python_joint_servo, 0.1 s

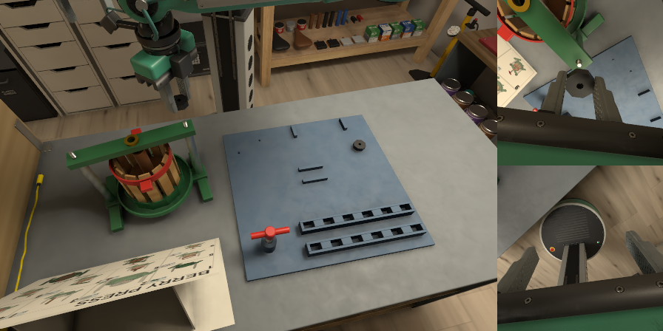R joints 93 42 -80 131 -80 98 -89, 402 -136 330, 0 0 -100, 0 -100 0, 110. L joints 99 39 -96 106 97 -88 143, 558 156 293, -1 0 -100, -97 23 1, 32. Torso joints 756. Base. Camera 922 426 684, -53 -18 -83, -30 95 -2
right.servo_j([1.627, 0.730, -1.391, 2.294, -1.396, 1.705, -1.561])
right.gripper.move(0.110)
left.servo_j([1.723, 0.686, -1.667, 1.852, 1.690, -1.537, 2.495])
left.gripper.move(0.032)
torso.move(0.756)
base.move(0.000, 0.000, 0.000)

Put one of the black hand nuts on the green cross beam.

left.servo_j([1.707, 0.685, -1.673, 1.854, 1.675, -1.524, 2.496])
left.gripper.move(0.024)
